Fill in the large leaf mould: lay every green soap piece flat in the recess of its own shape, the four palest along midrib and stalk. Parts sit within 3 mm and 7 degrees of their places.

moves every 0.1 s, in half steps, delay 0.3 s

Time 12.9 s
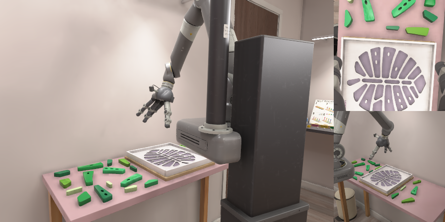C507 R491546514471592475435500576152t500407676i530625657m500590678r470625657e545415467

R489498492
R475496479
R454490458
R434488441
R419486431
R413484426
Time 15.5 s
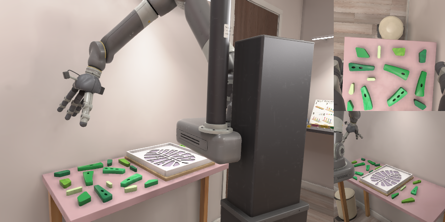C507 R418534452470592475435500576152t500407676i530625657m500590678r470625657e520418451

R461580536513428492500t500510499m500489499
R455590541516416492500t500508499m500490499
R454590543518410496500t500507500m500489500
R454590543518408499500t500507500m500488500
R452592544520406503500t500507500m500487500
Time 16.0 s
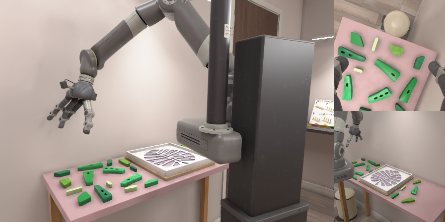C507 R413545457484595472412499547135t500419676i530625657m500577678r470625657e506429460

R451592543520404507500t500507500m500488500
R454586543519404511500t500508500m500488500
R459570542517410515500t500508499m500488500
R463554537514420515500t500509500m500488500
R471538529511440513500t500509500m500489500
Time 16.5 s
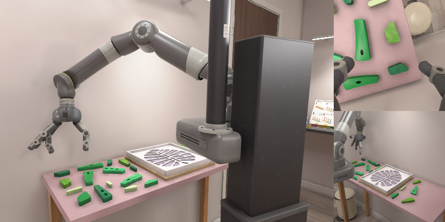C507 R400570470506599485409499459107t500429676i530625657m500559678r470625657e483457467

R481522516506462509500t500510500m500495500
R490506507502482507500t500510500m500496500
Rt500510500
Rt500510500m500498500
R500500500t500501500m500497500
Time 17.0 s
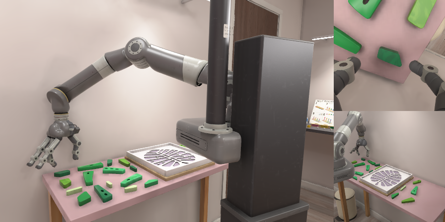C507 R391585479501600498453499412080t500441676i530625657m500544678r470625657e478470470

Rt500509499i500496504m500483497r500497503
Rt500505500i500500501m500499500r500500499
Rr500500499
Rt500503500
Ri500501499r500502499
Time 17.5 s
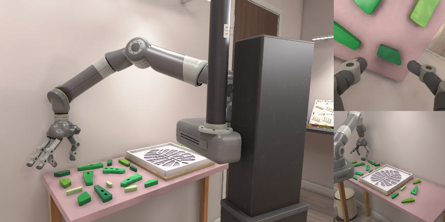C507 R390585479500600499455499411065t500450676i530625657m500538678r470624657e478470470

Rm500502500r500501500
hold
hold
R499522502
R499542502500502500500
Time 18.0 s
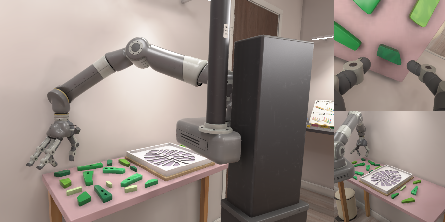C507 R390585479500600499455499411061t500456676i530623658m500540678r470626656e478470470

R500550503
R500544500i500502498
R501532498502500501500
R500520500
hold
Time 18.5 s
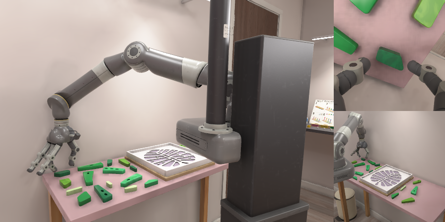C507 R390592480500600499454499411062t500456676i530623658m500541678r470624657e476475470

hold
hold
hold
Rt500507500i500505495m500491500r500502498
hold
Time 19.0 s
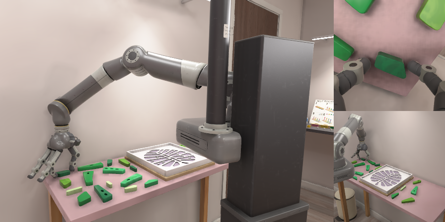C507 R390597480500600499454499411062t500456676i530623659m500541678r470624657e475478470

Rr500503497
hold
Rt500503500m500498500
Rt500504500m500496500
Rt500506500m500495500
Rt500506500m500494500
